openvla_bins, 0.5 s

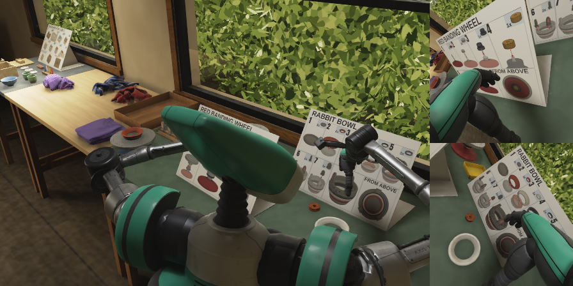R 388 112 1297, 6 88 46, 16 -47 87, 96, tips 15 -22 117, 21 114 119, 4 116 119, -13 117 116, -28 114 95. L 52 112 1421, 6 88 47, -17 47 -87, 96, tips 15 17 121, 21 -110 122, 4 -110 124, -13 -111 119, -28 -107 101. Base. Camera 1713, -6 -89 -45

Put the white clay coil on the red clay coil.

116 199 181 129 93 110 255 129 125 126 128 131 127 128 128 129 128 128 128 128 128 128 128 128 128 128 128 128 255 128 128 128 128 128 128 128 128 128 128 128 128 128 128 128 128 128 128
